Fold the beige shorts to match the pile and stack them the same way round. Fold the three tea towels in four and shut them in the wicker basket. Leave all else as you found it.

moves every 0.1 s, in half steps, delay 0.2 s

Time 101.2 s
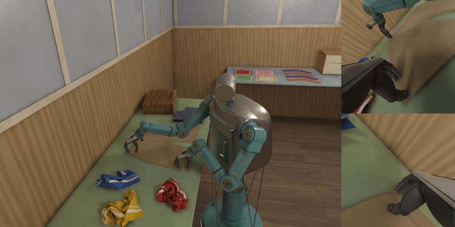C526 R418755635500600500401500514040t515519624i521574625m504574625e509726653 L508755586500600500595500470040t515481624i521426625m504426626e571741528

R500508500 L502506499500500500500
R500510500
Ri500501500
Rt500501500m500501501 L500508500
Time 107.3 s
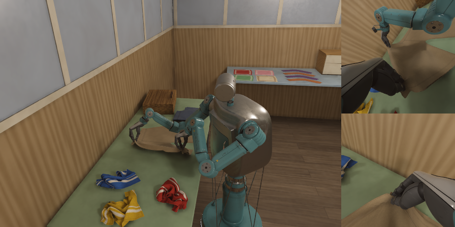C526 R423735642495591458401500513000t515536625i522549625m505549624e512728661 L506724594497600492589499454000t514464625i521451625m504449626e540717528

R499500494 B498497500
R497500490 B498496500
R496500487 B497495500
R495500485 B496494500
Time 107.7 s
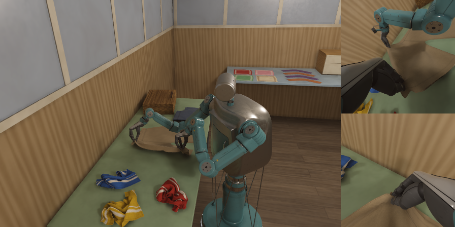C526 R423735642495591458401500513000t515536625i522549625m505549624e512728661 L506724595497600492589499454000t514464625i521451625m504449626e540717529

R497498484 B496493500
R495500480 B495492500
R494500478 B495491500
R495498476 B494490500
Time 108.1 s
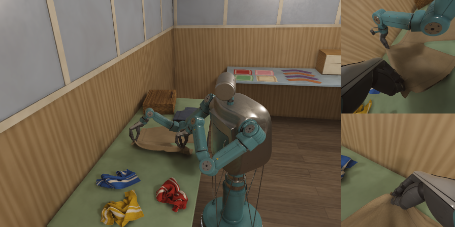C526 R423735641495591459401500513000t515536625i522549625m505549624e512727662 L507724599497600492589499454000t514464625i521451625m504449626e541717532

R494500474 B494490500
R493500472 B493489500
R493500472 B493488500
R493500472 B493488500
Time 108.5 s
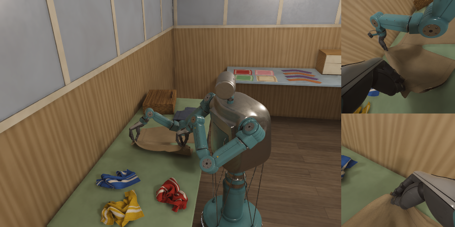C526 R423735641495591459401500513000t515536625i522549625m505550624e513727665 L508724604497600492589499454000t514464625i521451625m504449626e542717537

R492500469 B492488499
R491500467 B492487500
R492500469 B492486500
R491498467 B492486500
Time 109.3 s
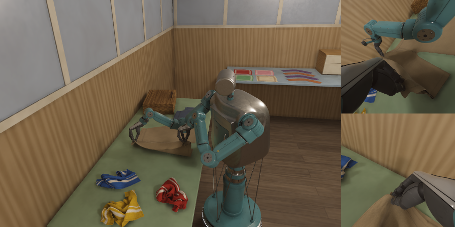C526 R423735641495591458401500513000t515536625i522549625m505550624e513724670 L511724617497600492589499454000t514464625i521451625m504449626e545717550

R490500465 B491486500
R493498466 B491487500
R493498468 B492487500
R491500467 B492487500
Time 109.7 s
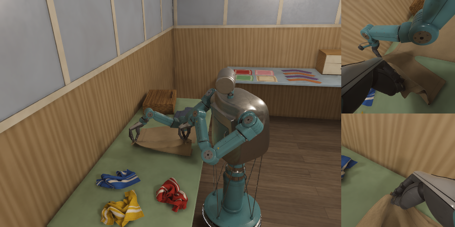C526 R423735641495591458401500513000t515536625i522549625m505550624e513722673 L513724625497600492589499454000t514464625i521451625m504449626e547717557

R490500469 B492487500
R494500469 B493487500
R494500469 B493488500
R491500471 B493489500
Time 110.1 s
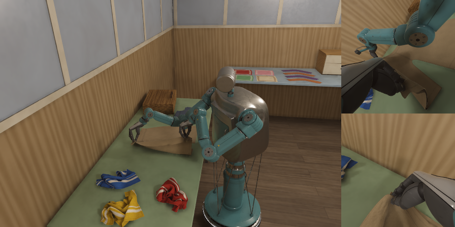C526 R423735641495591459401501513000t515536625i522549625m505550624e514720676 L514724631497600492589499454000t514464625i521451625m504449626e548717564

R494498474 B493489499
R495498476 B494490499
R492500479 B495491500
R494502478 B495492501
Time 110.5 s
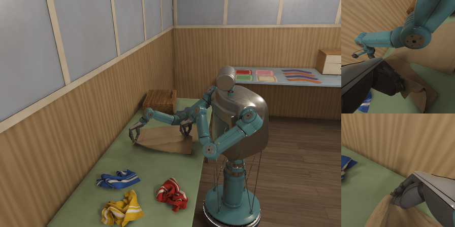C526 R423735641495591459401500514000t515536625i522549625m505550624e514718679 L516724637497600492588499453000t514464625i521451625m504449626e550717570

R495500480 B495492500
R496498482 B496493500
R496498487 B497494500
R497500488 B497495500
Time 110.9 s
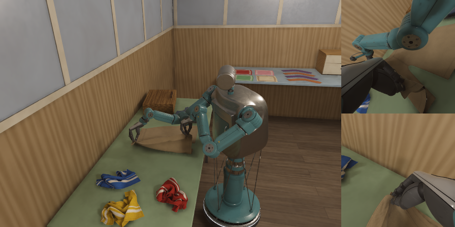C526 R423735640495591459401501514000t515536625i522549625m505549624e514716680 L517724641497600492589499453000t514464625i521451625m504449626e551717574

R497500490 B497496500
R499500494
R497500495 B499499500
hold
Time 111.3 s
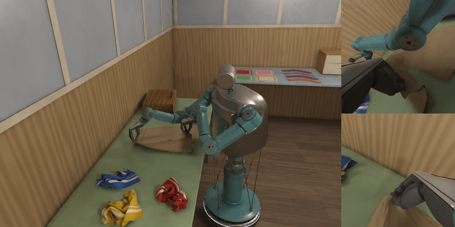C526 R423735641495591458401500513000t515536625i522549625m505549624e514714682 L517724644497600492589499453000t514464625i521451625m504449626e551717577

hold
hold
hold
R500500500
hold
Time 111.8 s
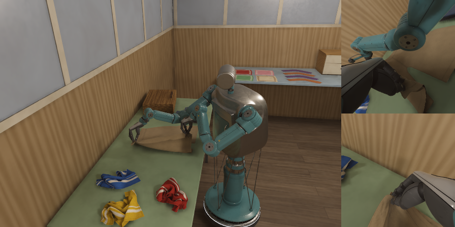C526 R422735640495591458401500513000t515536625i522549625m505549624e514714682 L517724644497600492589499453000t514464625i521451625m504449626e551717577

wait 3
B499498500
B495491501
B489481502
B482471502
B477463503
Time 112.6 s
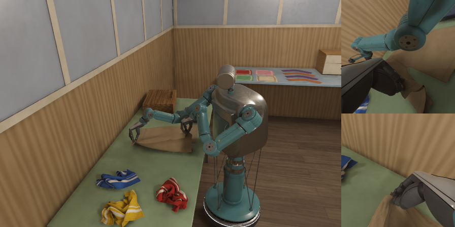C526 R423735641495591459401500513000t515536625i522549625m505549624e515714683 L517724645497600493589499454000t514464625i521451625m504449626e552717579

B473456504
B471450504
B469447504
B468446504
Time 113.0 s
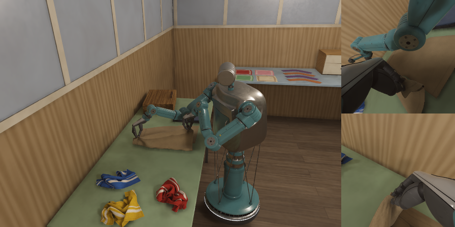C526 R427735658495591459401500512000t515536625i522549625m505549624e519714700 L522724662497600493589499454000t514464625i521451625m504449626e557717596

B468447504
B470450504
B473455504
L499500498 B477462503
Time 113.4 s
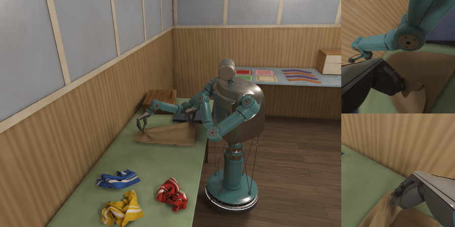C526 R433735683496591458401500511000t515536625i522549625m505549624e524714727 L528724689497600492590499456000t514464625i521451625m504449626e563717623

B482470503
B488480502
B494490501
hold
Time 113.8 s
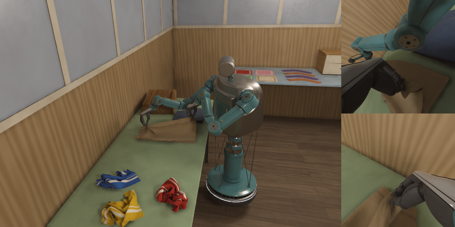C526 R437735702496591458401500510000t515536625i522549625m505549624e528714746 L532724708497600492590499456000t514464625i521451625m504449626e568717643

hold
hold
hold
hold
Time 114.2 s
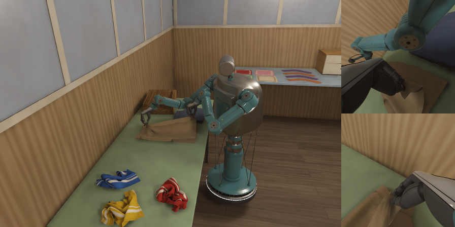C526 R438735704496591458400500510000t515536625i522549625m505549624e528714748 L532724710497600492590499457000t514464625i521451625m504449626e569717646

hold
R500500500
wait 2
R498496496496500500500 L498492492498500501500e492486488
R498490492492500502500e498500505 L496482482496498502500e483470475
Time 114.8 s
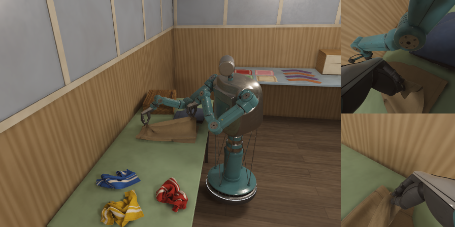C526 R438735704496591458401500510000t515536625i522549625m505549624e528714748 L532724711497600492590499457000t514464625i521451625m504449626e569717646

R496482487486502502500e494500512 L492470469493498503500e477452462
R494478483481504502500e494500516 L491462458491498504500e475438452
R493474481477502502500e494498516 L488456452491498504500e477426447
R494474478477502502500e495498513 L487456451489496505500e481422447
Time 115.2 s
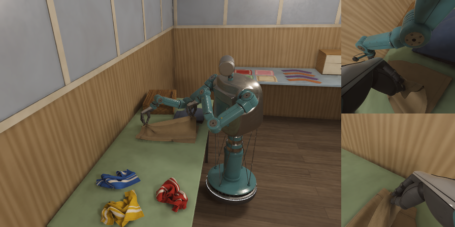C526 R437732701495587451401500511000t515536625i522549625m505549624e528714750 L531719706495599488591499458000t514464625i521451625m504449626e566711641

R494474478478502504500e495500513 L488456452489496505500e487420449
R494474478478502504500e495500513 L490456452489496505500e494420450
R493476477477502502500e495498513 L488458448489496505500e502420448
R493478477477504502500e494498512 L487462446488498503500e509420449
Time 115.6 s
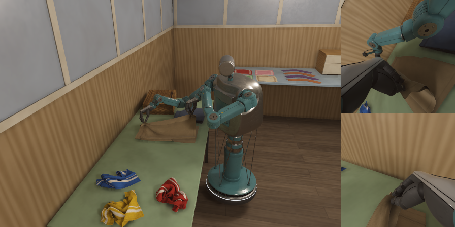C526 R436727696492578438401500512000t515536625i522549625m505549624e527714753 L529710695492598481592500460000t514464625i521451625m504449626e562695630

R494484474479502503500e498498510 L487466446488496503500e514422451
R494488474480502505500e497498508 L487470444487494504500e519434457
R494488474479502503500e496496506 L486472443487496506500e520456464
R493490472479502503500e495496504 L486472443487496504500e520472468
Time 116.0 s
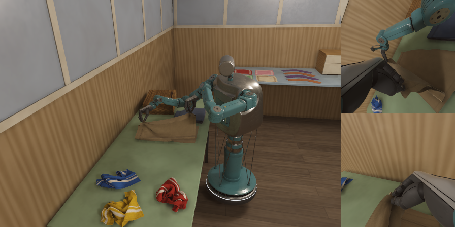C526 R435722690490567426401500514000t515536625i522549625m505549624e526713755 L526702683489595472593500462000t514464625i521451625m504449626e563678619

R492490470479502503500e496494500 L486474443487496504500e523464469
R493488472481502502500e499496494 L486474443487494504500e526456467
R493488472482502504500e500498487 L488474442486494507500e526466470
R494490469482502504500 L488474442486496507500e524478475
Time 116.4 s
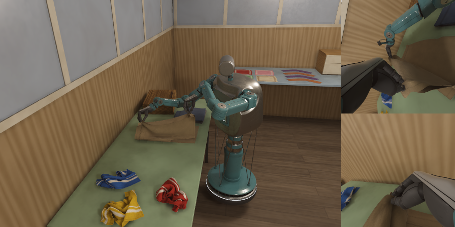C526 R433719684487555417401500516000t515536625i522549625m505549624e525712756 L523696670487592462594499465000t514464625i521451625m504449626e568669612

R495492476484502503500 L487480451488496503500
R497492484487502502500 L491484462492496502500
R497496490492502502500 L495490480495498503500
hold
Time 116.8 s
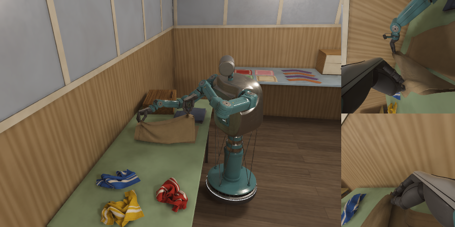C526 R432717678485544412401500517000t515536625i522549625m505549624e525711752 L520691659485587454595500469000t514464625i521451625m504449626e573664606

R500500500500500500500
hold
hold
hold
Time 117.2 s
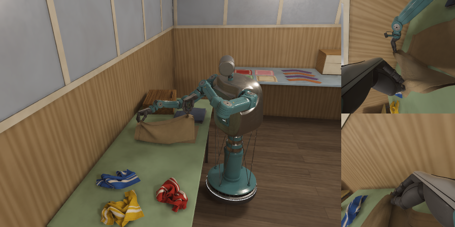C526 R432716677484542411402500518000t515536625i522549625m505549624e525711751 L520690657484586452595500469000t514464625i521451625m504449626e574663605

R501504506 L503508507
R501510511498500501500 L506516517
R503516516 L508524530
R505518520498500501500 L509532538
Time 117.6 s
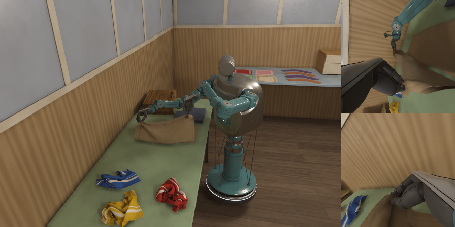C526 R432717678484542411402500517000t515536625i522549625m505549624e526712752 L520691658484586452595500469000t514464625i521451625m504449626e574664605

R507520523497500499500 L508534540
R505520524496500500500 L510534540
R505522524 L510534540e480500527
R506520522498500501500e506516526 L510536540e482488527
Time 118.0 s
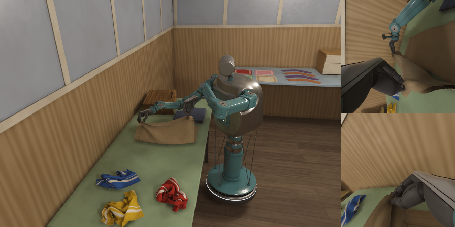C526 R433721682484540410402500517000t515536625i522549625m505549624e527715755 L522698665484586452595500469000t514464625i521451625m504449626e570666610

R506520522498502501500e504514531 L510534540e481494529
R505520524496502502500e506512531 L510534540e480506532
R505522524496500500500e509512524 L510534540e481502534
R506520522 L510536540e482492535
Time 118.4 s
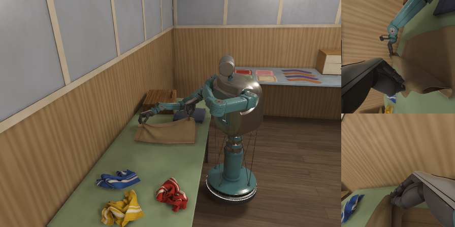C526 R434725687483539409402500518000t515536625i522549625m505549624e529719760 L524706674484586452595500469000t514464625i521451625m504449626e565666616

R506522522498500501500 L508534540e481496538
R506520522496500502500 L508534540
R505522524 L510536540
R504520522497500499500 L511534537502500499500
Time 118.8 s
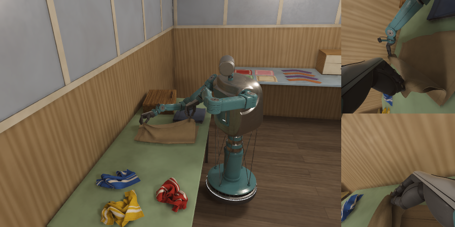C526 R435730692483537408402500518000t515536625i522549625m505549624e530721765 L526713683484586452595500469000t514464625i521451625m504449626e561666624

R504516518 L508526531
R504512513498502501500 L506520522
L503510512
hold
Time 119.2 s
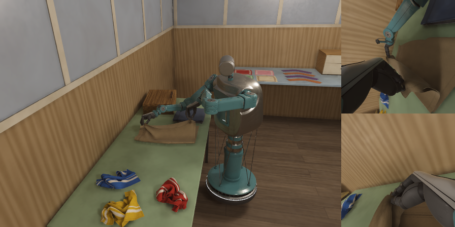C526 R436734696483535408402500518000t515536625i522549625m505549624e532724769 L528719690485587453595500469000t514464625i521451625m504449626e557670631

hold
L500500500
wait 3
L499500498
hold
hold
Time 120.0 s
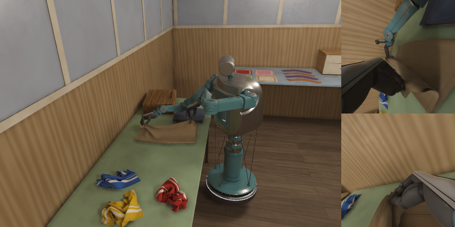C526 R436734697482535408402500519000t515536625i522549625m505549624e533724769 L528720691485587453595500469000t514464625i521451625m504449626e557671633

hold
R501504506 L503506510
R502508513 L505514520
R505512520500502500500 L509522533
R508512525 L511526541
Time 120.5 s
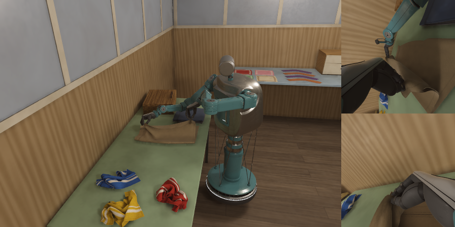C526 R436734697482535408402500519000t515536625i522549625m505549624e533725770 L528721691485587453595500469000t514464625i521451625m504449626e557671633

R507514528500502500500 L511530546e490532549
R507514528498502501500 L511530546e494544547
R506514526498502501500 L511532546498500501500e497542548
R506516526500502500500 L511532546e500542547
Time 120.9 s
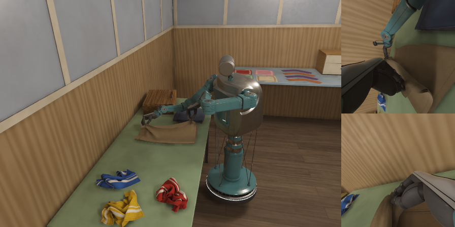C526 R437737702481535408402500520000t515536625i522549625m505549624e535727773 L530726699485587453595500469000t514464625i521451625m504449626e555676642

R507516528500502500500 L510534544e505548542
R508520525 L511536541e507554539
R505520524 L510536540e511554537
R505520524 L510538540e515554535
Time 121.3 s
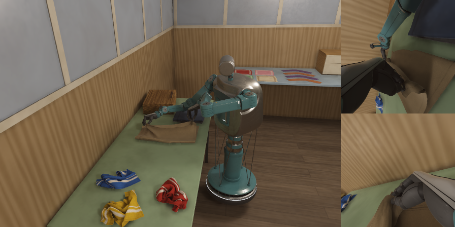C526 R439740708480534408402500522000t515536625i522549625m505549624e538728778 L532733709484586452595500469000t514464625i521451625m504449626e554686652

R506520526 L509538538e517552536
R507522523 L511538537e518548533
R504518518 L508532530e517538527
R502512514 L506522522e514526520
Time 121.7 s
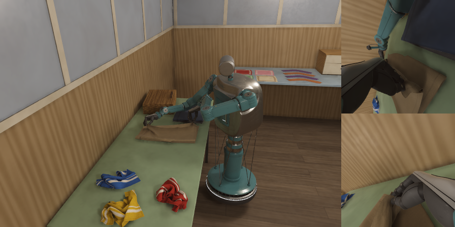C526 R440745713479534408402500522000t515536625i522549625m505549624e539729782 L534741717485586452595500469000t514464625i521451625m504449626e557697660

R502506508 L503512512e509514509
hold
hold
hold
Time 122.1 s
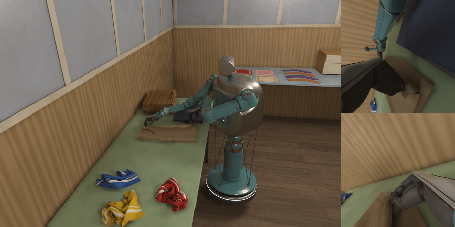C526 R440748716480534408402500522000t515536625i522549625m505549624e540729785 L535746722484586452595500469000t514464625i521451625m504449626e560703665

hold
hold
hold
R499498498
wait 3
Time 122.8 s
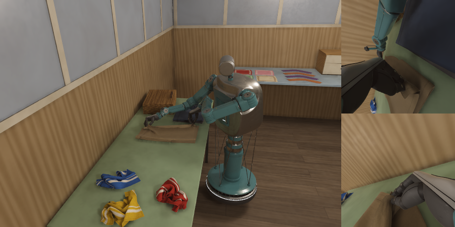C526 R440747716480534408402500522000t515536625i522549625m505549624e540729785 L535747722484586452595500469000t514464625i521451625m504449626e560703665

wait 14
R498500501t505538481i496476487m500491495 L503500501t506461480i497524487m501513493
Rt503522491i498490495m499502499 Lt503477490i499509495m500501497e505512502
R496500502t501496499i499513501m498518501 L505500502t501504498i500486500m500483500
R495500503t500480500i500526500m498521501 Lt501520500i500475500m501478501e509518500
R495500503t501477500i499527499m499520501 L505500502t501524500i499474499m501480500
R495500504t500477500i500520499m500515501 Li500480500m501484500
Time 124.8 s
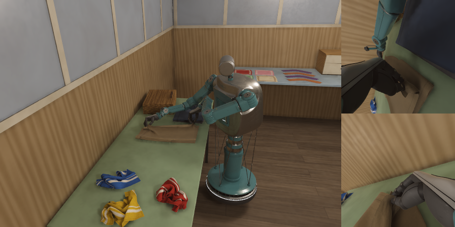C526 R440747716480534408402500522001t514537624i521552626m505554624e540729785 L535747722484586452595500469000t515462624i521448626m503446625e561705665

R495500504t500492500i500508500 L502500499t500507500i500492500m500492500
R495502503t500499500i500501500m500504500 Li500499500
Rt500503500m500501500
R500500500i500499500 Lt500499500i500501500
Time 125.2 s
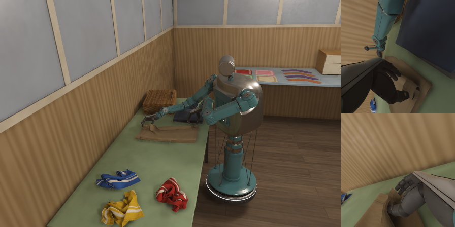C526 R439747717479534408402500522049t515514624i521578625m504576625e539728785 L536747723484586452595500469047t515485624i521422625m504424625e562707665

hold
hold
R501498502t500499500i500501500m500501500 L500498500502500499500m500501500
R502492508504500498500t500494500i500506500m500507500 L498488501507500497500t500497500i500502500
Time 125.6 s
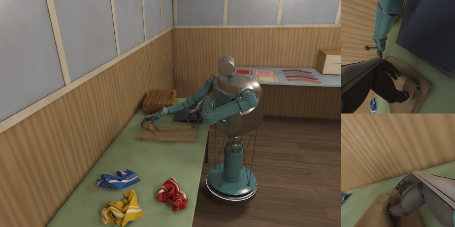C526 R439747717480534408402500522046t515516624i521577625m504577625e538728784 L536747723484586452595500469046t515484624i521423625m504423626e562707665

R503486516510500497500t500488500i500512500m500512500 L495476503513500494500t500486498i500509499m500505499
R506478526516502497500t500484500i500516500m500516500 L490460503523500491500t500498500i500501500m500501500
R511470532520502495500t500482500i500516500m500518500 L486450498529500491500t501487498i500508499m500506499e488484461
R519468531523500493500t500482499i500515500m500518500 L481450487529500491500t500505501i500497501m500499500e483470451
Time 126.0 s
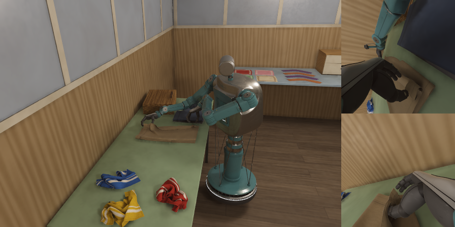C526 R439746720480539410402500522061t515509624i521585626m504585625e539727786 L536743723487590458595499469036t515477624i521428625m504425625e562706663

R527468520526500494500t501487499m500513500 L475454476525498492500e484464443
R537472507530500492500i500507499 L474462464522496494500m500498500e487458435
R540474496531500492500i500504499 L472470456516496497500e489452430
R545474492531500492500 L469474448513496496500e494448427
